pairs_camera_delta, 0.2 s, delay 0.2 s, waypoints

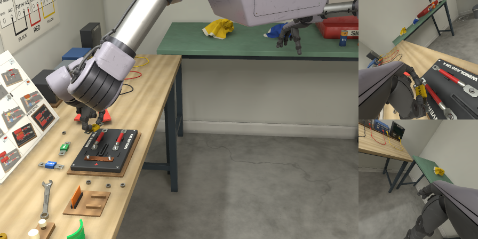R 453 -293 1723, 3 89 46, -47 -39 79, 96, tips 15 -12 123, 26 105 124, 5 106 125, -16 106 122, -40 102 103. L -279 24 1366, 3 89 46, -34 44 -83, 13, tips 15 -27 109, 22 -63 110, 5 -45 62, -12 -43 56, -28 -40 51. Base. Camera 704, -3 -89 -46

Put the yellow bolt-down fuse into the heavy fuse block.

R: position x=+0 y=-2 z=+1 | L: position x=-1 y=-1 z=+2 grip=-13 thumb thumb_x=+1 thumb_y=-5 thumb_z=-2 index index_x=+0 index_y=+5 index_z=-2 middle middle_x=+0 middle_y=+1 middle_z=+1 ring ring_x=+0 ring_y=+0 ring_z=+0 little little_x=+0 little_y=+0 little_z=+0 | base forward=+43 left=-36 turn_left=+11.4
